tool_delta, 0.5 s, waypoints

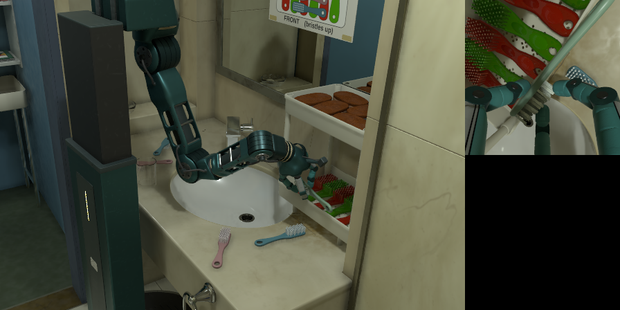R 227 718 1267, 36 91 22, -77 42 -47, 30, tips 0 -26 152, 20 12 151, -18 11 150. Base. Camera 855, 1 43 90, 100 -3 0

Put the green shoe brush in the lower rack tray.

R492471519501500500486t500512496i493491496m504495498 B500500500
